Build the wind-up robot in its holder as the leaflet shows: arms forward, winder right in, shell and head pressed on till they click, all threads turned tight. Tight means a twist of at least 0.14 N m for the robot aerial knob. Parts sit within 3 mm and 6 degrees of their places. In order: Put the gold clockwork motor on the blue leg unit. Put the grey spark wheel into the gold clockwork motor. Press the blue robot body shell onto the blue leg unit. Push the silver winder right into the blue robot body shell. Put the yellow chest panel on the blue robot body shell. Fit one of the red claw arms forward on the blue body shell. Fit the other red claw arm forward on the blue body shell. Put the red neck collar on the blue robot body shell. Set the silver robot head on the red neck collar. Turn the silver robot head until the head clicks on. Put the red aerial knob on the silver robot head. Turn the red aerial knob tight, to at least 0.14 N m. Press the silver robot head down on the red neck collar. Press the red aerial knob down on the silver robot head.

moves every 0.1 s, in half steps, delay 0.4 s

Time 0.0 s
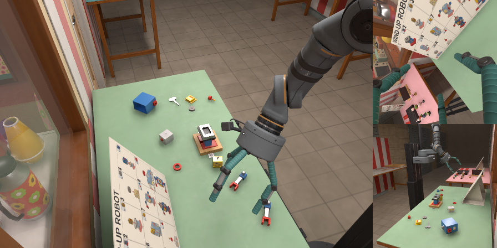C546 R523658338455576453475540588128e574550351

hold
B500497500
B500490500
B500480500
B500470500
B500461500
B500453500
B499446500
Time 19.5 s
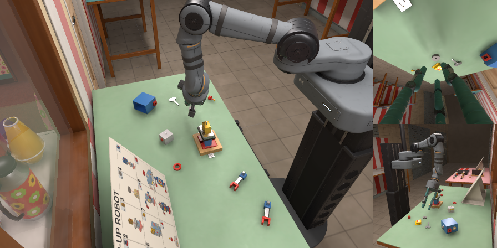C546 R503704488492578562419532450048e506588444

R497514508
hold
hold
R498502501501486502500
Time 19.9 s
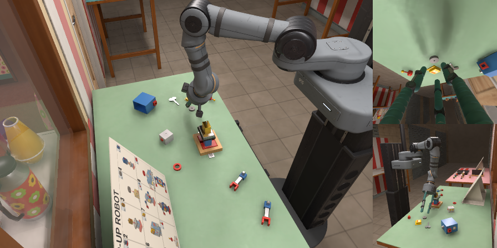C546 R502710493484578560427532439048e507594450

R496506502501476502500
R496508500498478501500e497514524
R498506501498484501500e488510513
R501504502501486502500
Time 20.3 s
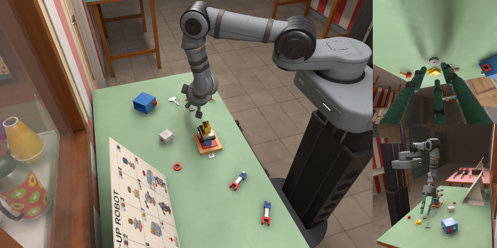C546 R502711493484578560427531439048e507595451

R504502503501486502500
R499506498500490500500
R497518504
R496524506500498500500
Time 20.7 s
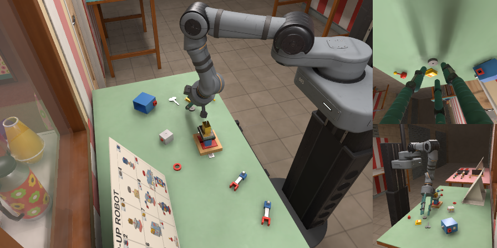C546 R501713493473578556438531428048e506598455

R496518506
R497510504
R496504502500500500460
R498504501500500500460
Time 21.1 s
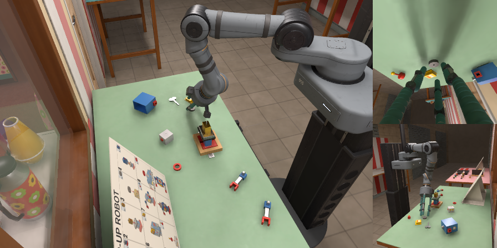C546 R501714494470578555442531425048e506600456

R498504501500500500490
R496504502500500500460
R498502501500500500462
hold
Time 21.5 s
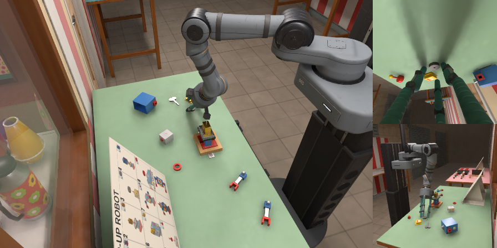C546 R501717494470578555442531425047e507602457

hold
hold
hold
hold
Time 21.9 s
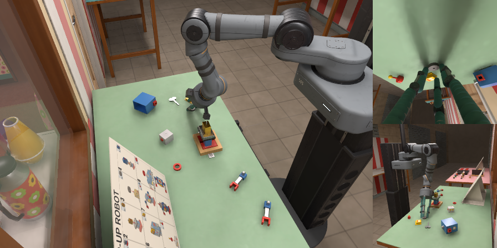C546 R501717494470578555442531425035e507603457

hold
hold
R500480500
R501458497
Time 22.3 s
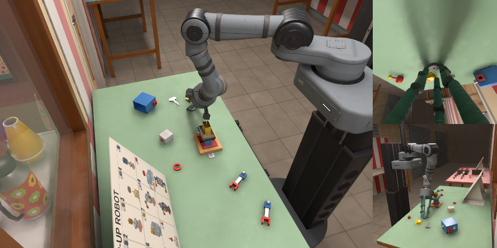C546 R501717495470578555442531425033e507603457

R505436488500504500500
R509422473500512500500
R517420444500524500500
R522426419502536499500
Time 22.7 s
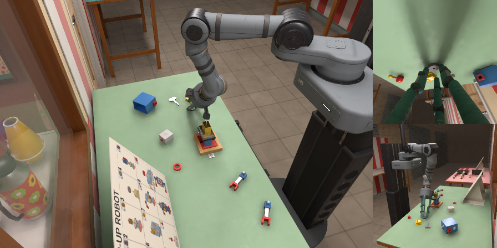C546 R500716494470578555442531425033e507601457

R524436407502542499500
R527448403501544497500
R528456409499542498500
R525462413499540498500
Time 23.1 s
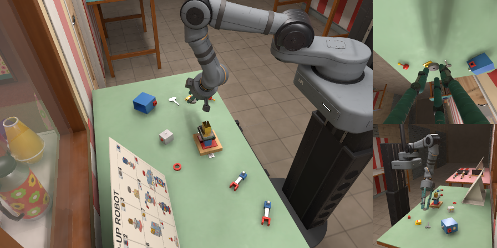C546 R502700488474579556436529429033e506585448

R524464414499538498500
R523466412499536498500
R524470407498532501500
R524478407498528501500
